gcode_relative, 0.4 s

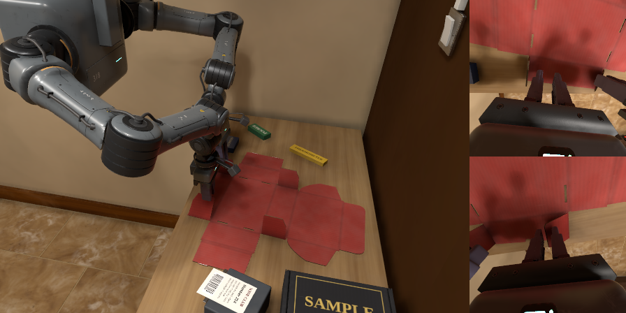R 406 -99 67, 2 11 -99, -9 -99 -11, 19. L 416 46 95, 17 -9 -98, -11 -99 7, 22. Base. Camera 614 -931 797, -13 81 -57, 98 19 4

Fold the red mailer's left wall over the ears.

T1 G91 G1 X67.9 Y-18.3 Z18.3 A-2.8 B0.4 C-0.6 S36.0
T2 G91 G1 X2.9 Y15.4 Z0.2 A-1.1 B-20.0 C1.1 S36.0
